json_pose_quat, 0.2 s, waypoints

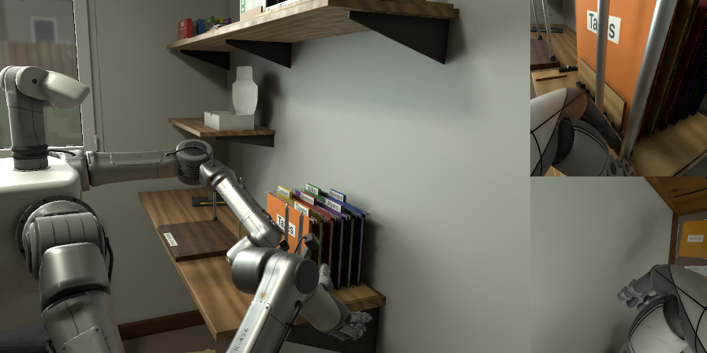R 539 -405 213, 85 49 -17, 23 -66 -71, 104, tips 9 -10 133, 25 112 135, 7 113 135, -11 113 131. L 654 -96 59, 58 -28 -77, -43 -90 0, 0, tips 17 -39 134, 17 -61 135, 6 -47 78, -11 -43 69. Base. Camera -26 -978 619, 53 82 -22, 84 -54 2
{"right": {"position": [0.539, -0.405, 0.213], "rotation": [0.397, -0.758, 0.112, -0.505], "gripper": 0.104, "thumb": [0.009, -0.010, 0.133], "index": [0.025, 0.112, 0.135], "middle": [0.007, 0.113, 0.135], "ring": [-0.011, 0.113, 0.131]}, "left": {"position": [0.654, -0.096, 0.059], "rotation": [0.075, 0.917, -0.206, 0.334], "gripper": 0.000, "thumb": [0.017, -0.039, 0.134], "index": [0.017, -0.061, 0.135], "middle": [0.006, -0.047, 0.078], "ring": [-0.011, -0.043, 0.069]}, "base": [0.000, 0.000, 0.000]}

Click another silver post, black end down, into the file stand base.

{"right": {"position": [0.539, -0.405, 0.214]}, "left": {"position": [0.653, -0.096, 0.071], "thumb": [0.021, -0.073, 0.117], "index": [0.024, -0.030, 0.118], "middle": [0.006, -0.047, 0.075], "ring": [-0.011, -0.043, 0.066]}}
